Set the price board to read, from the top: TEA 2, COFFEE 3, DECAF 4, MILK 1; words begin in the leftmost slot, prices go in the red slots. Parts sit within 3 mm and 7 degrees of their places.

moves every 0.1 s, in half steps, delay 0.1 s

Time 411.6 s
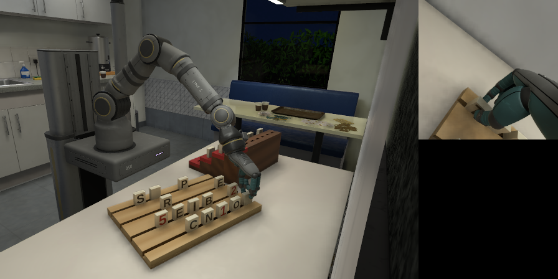C519 R524596413500600500559500419005t513526604i513552605m506537562e452507471

Rt500502499i500497499
Rt501506499i501493498m500500498
Rt501507498i501493497m500500497
hold
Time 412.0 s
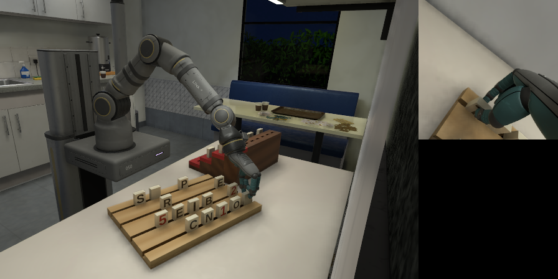C519 R524596413500600500559500419003t513528604i513549605m506537561e452507471

Rt501507498i501494498m500500497
R499496498m500500497
R499488498
R499466498m500500497
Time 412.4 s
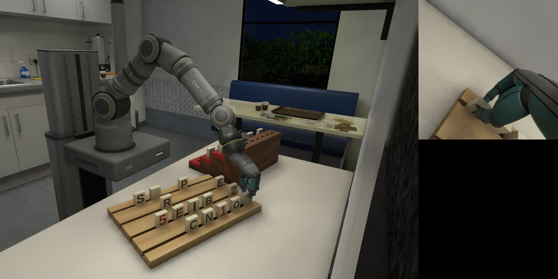C519 R524595413500600500559500419002t513528604i513550605m506537557e452506471

R501446502
R512432514502498499500
R527430532502496499500m500500498
R547430557500494500500
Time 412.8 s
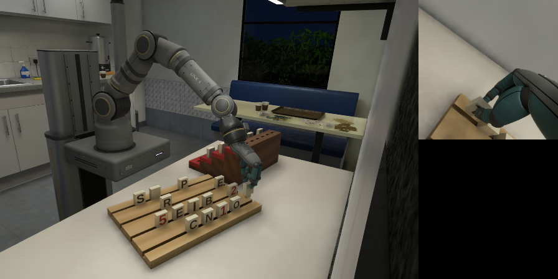C519 R525585414500600500560500420003t513528604i513550605m506537555e448503472

R563432583500492500500
R576434608500488500500m500501498
R581436626500486500500
R579440637500486500500
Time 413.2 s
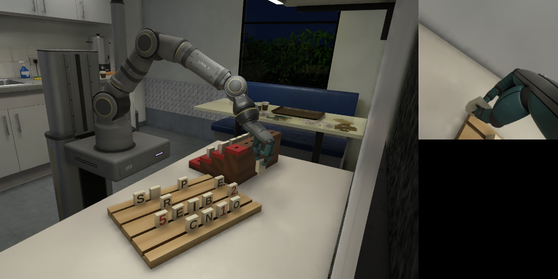C519 R537574431500600500565500424003t513528604i513550605m506538553e449502477

R574444644500486500500
R567448648500486500500
R559452651500486500500
R550458655500486500500
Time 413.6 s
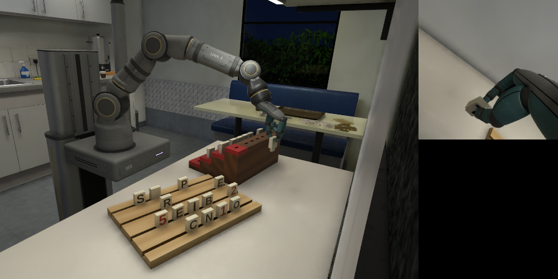C519 R549565456500600500571500429003t513528604i513550605m506538552e452504485

R543464655500488500500
R533476655502488499500
R526486648502488499500
R516496631502490499500
